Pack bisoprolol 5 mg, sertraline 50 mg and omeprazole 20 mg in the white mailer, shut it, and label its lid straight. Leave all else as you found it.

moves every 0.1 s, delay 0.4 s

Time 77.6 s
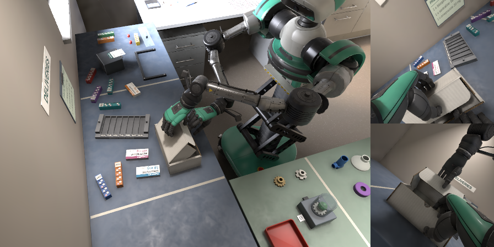C551 R511718412444572459442431458025t515520625i515575625m507544574r490540566l478540559e535678524 L492694402512599505593487534049t515487625i521424625m504424625r487424622l472422609e591644384

R497486499 L502506500498500504500t501495500i500498500
R501481502 L505509501496500509500t501496500
R506481514e493490514 L508511502496500511500t501497500m500499500
R508484528e492490526 L509510502496500512500i500499500e518502482
R502484541e492488539 L509510502496500512500t500497500
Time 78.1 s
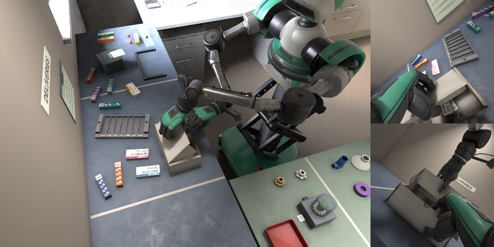C551 R510717412444572459442431458025t515520625i515574625m507544574r490540566l478540559e535677524 L490698401514599505593486534044t515485624i521427625m504425625r487429622l472427609e589646387

R493483548e495486548 L509510503496499512500m500501500
R483483551e498483553 L509510503496499512500t500495500i500501500
R477484551e502482554 L509510503496500512500t500493499i500502499m500503499
R474486550e507482554 L509510502496500512500t500492499i500503499
R474485549e511482552 L508509502496499511500r500503499
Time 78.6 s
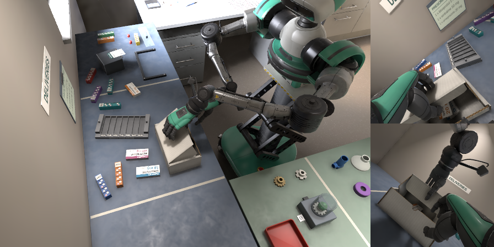C551 R512708422444572459442430458025t515520625i515574625m507544574r490540566l478540559e532673534 L492701402494600497594506534048t515486625i521425625m504423625r487428622l472427609e597647379

R477486544e513484545 L506506502498499507500t500493499i500504500m500504499
R482489536e513488536
R489493521
Li500503500
Lt500495500i500502500m500503500
